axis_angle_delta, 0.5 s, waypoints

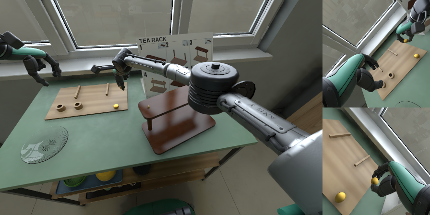R 685 72 73, 1 0 -100, 96 29 1, 18, tips 15 30 124, 24 62 125, 6 63 125, -10 41 58, -22 41 52. L 599 300 210, 1 0 -100, -95 30 -1, 42, tips 15 -18 124, 23 -75 125, 6 -75 126, -10 -40 66, -22 -39 59. Base. Head -11 41. Camera 136 -17 495, 65 -15 -75, -20 -98 2

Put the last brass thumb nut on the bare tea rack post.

right position: -3.2 -4.1 10.6; rotation: 0.04 0.99 0.14 0.2; gripper: 0.3; thumb: 0.1 1.2 -0.3; index: -0.1 -0.7 -0.2; middle: 0.0 -0.5 -0.2; ring: 0.0 0.1 -0.1; little: 0.0 0.0 -0.1
left position: -0.1 -3.4 -1.3; gripper: 4.2; thumb: 0.0 0.1 0.0; index: 0.0 0.0 0.1; middle: 0.0 0.0 0.0; ring: 0.0 0.0 0.0; little: 0.0 -0.1 0.0
base: 0.0 0.0 0.0
